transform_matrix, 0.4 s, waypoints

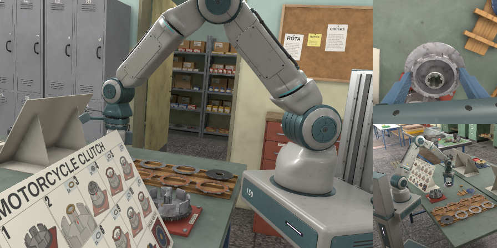R 526 -212 117, 1 0 -100, -10 -99 0, 79. Base. Camera 604 668 415, -30 -94 -17, -95 29 8
matrix: 0.995 -0.104 0.009 0.526 -0.104 -0.995 -0.004 -0.212 0.009 0.003 -1.000 0.117; gripper: 0.079
base: 0.000 0.000 0.000

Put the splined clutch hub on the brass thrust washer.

matrix: 0.970 -0.245 0.005 0.417 -0.245 -0.970 -0.010 -0.176 0.007 0.008 -1.000 0.127; gripper: 0.069
